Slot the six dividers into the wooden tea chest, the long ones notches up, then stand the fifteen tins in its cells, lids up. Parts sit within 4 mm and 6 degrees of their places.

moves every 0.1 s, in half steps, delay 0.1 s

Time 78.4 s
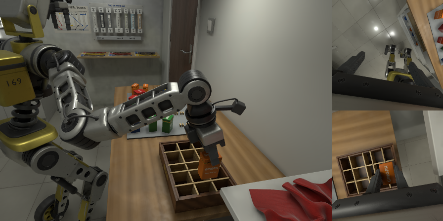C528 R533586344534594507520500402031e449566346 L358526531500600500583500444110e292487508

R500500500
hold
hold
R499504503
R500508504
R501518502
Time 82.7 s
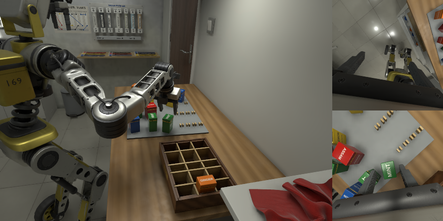C528 R506599435513594532593499463057e464563356 L358526531500600500583500444110e292487508

R500500500
R500502500
R500510500
R502518499498502501500
R501530497
R501538497500502500500
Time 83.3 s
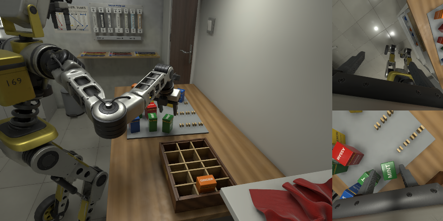C528 R506602435513594531592500462057e464563356 L358526531500600500583500444110e292487508

R501534497
R502524499500502500500
R500514500500502500500
R500504500502502499460e498492496
R500500500500500500460
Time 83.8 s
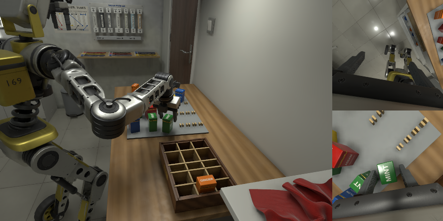C528 R506609435514594531592500460055e463562355 L358526531500600500583500444110e292487508

R500500500500500500460
hold
R500498500
R500484500
R500462500
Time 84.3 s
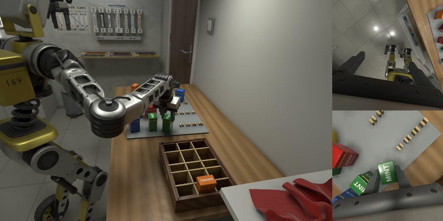C528 R506609435514594531592500460037e463561355 L358526531500600500583500444110e291487508

R500430500
R501404497e514494511
R509394487500508500500e518494516
R522402472500520500500e514494511
R542440447498538501500e504500503
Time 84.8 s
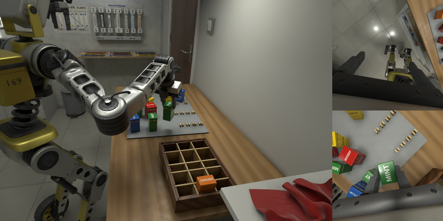C528 R508586433515594531590500456037e466560357 L358526531500600500583500444110e292487508

R559476428500550500500e490508493
R565496417500556500500e484512490
R564500415500558500500e487508491
R562500416500558500500e494504496
R564502415499558498500e496502497
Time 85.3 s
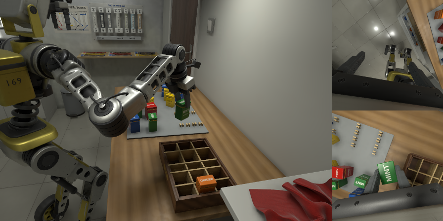C528 R523581413527594521559501420037e463562355 L358526531500600500583500444110e292487508

R561508418497556499500e499498498
R554518426498550501500e500498500
R537526452499534498500
R519530475499518498500
R507520490
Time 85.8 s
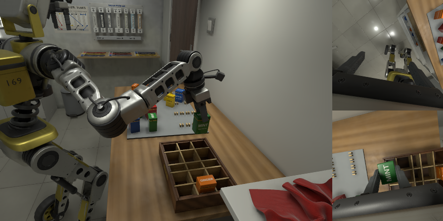C528 R536584396533594508523500403037e463562355 L358526531500600500583500444110e291487508

hold
hold
hold
R501504502
R501510502
R500520500
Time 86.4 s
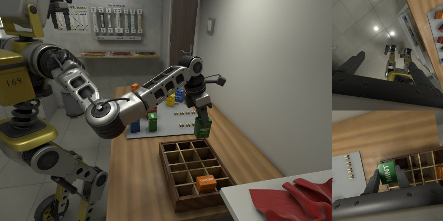C528 R537587395533594507520500402037e462562354 L358526531500600500583500444110e291487508

R500530500
R500544500
R500554500e489516496
R500558500
R501556502
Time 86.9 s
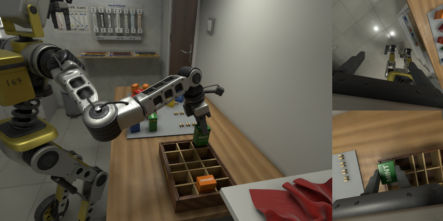C528 R537599395533594507520500402037e460565353 L358526531500600500583500444110e292487508

R500546500
R498534501
R498520501
hold
hold
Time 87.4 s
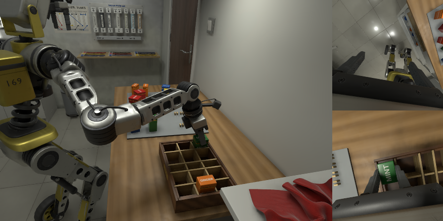C528 R537608395534594507520500402037e458565352 L358526531500600500583500444110e292487508

hold
R500500500500500500511
hold
hold
hold
R500488500e502506504
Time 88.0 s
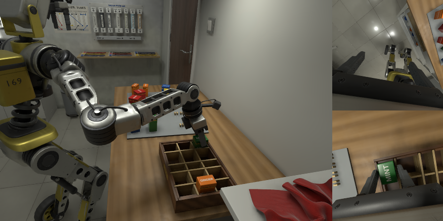C528 R537608395534594507520500402048e458565352 L358526531500600500583500444110e292487508

R500470500
R500450515500504500500
R500434542500510500500
R501440577500516500500
R500470608500522500500e563450546
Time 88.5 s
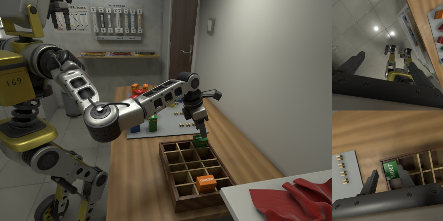C528 R537596401534594505515500401048e465560356 L358526531500600500583500444110e292487508

R499494626500526500500e570438560
R500498628500528500500e571420571
R495498626500528500500
R487500628500528500500
R479500629502528499500e549444610
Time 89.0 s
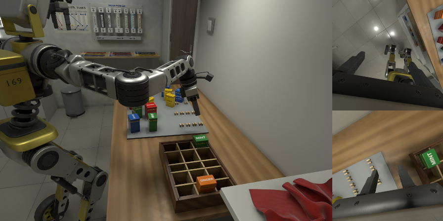C528 R536594431534594497493499400048e480544372 L358526531500600500583500444110e292487508

R472500628503528501500e537454617
R464502625503528501500e527466620
R458496623502528499500e515470621
R449500619500528500500
R447500618500528500500
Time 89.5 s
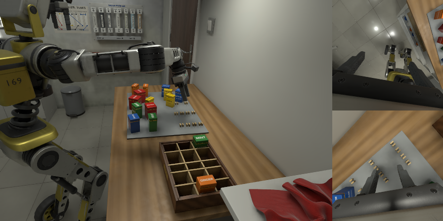C528 R528594466532594489467500406048e489532404 L358526531500600500583500444110e292487508

R443502615500526500500
R443506610502524499500
R454516590502520499500
R471526556500514500500
R487524524
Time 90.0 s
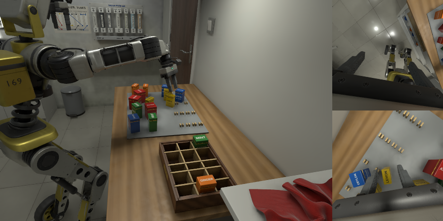C528 R513596495529594481446500416048e484531435 L358526531500600500583500444110e292487508

R497512508
R501502502502500499500
hold
hold
R502508499
